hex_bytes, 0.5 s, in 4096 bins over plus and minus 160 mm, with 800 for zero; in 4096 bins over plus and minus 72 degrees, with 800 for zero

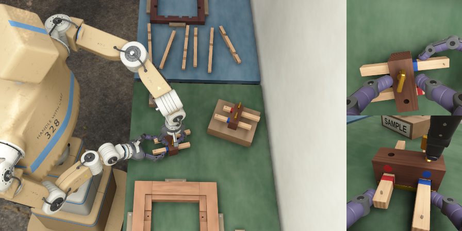R -16 1469 742, 80 46 39, 44 0 -90, 63, tips 0 -42 146, 0 38 147. L 37 1407 731, 0 100 0, -98 0 -19, 28, tips 0 22 146, 0 -22 147. Base. Camera 1495, 3 85 52, 100 -3 0

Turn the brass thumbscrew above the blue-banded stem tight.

8008008008008008009D88008008008008008007E87DA83C7FB7FF83BDE28007BA7FF8008617F1800800800
